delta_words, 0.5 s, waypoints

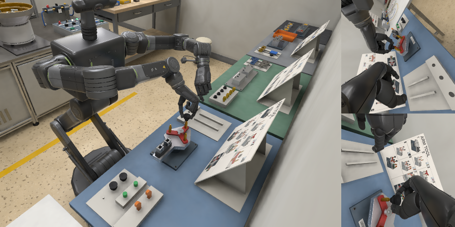R 118 607 739, -5 94 -35, 99 0 -14, 14, tips 15 26 124, 15 64 126, 7 45 63, -10 43 56, -22 42 51. L 210 609 903, 39 91 -15, 36 0 93, 29, tips 15 -16 125, 15 -77 125, 7 -43 74, -10 -40 66, -22 -39 59. Base. Camera 1613, 5 63 78, 100 -7 0

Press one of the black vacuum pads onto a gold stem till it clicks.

R right 2 down 5 near 1 tipaway 0 close 14t501512497i502488497m500499501r500500500l500500500 L right 0 tipaway 0 open 1t500500500i500500499m500499500r500501500l500500500 B500500500
